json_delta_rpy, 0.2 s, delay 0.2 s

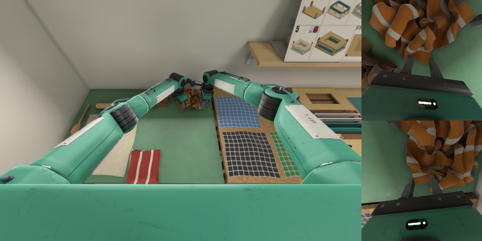R 750 -141 812, 0 12 -99, 100 2 0, 41. L 740 0 809, 6 -10 -99, -82 -57 1, 41. Base. Head 0 55. Camera 130 -1 1506, 57 0 -82, 0 -100 0

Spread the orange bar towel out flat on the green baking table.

{"right": {"position": {"x": 0.1, "y": 0.1, "z": -4.1}}, "left": {"position": {"x": 0.8, "y": 0.0, "z": -3.5}}}
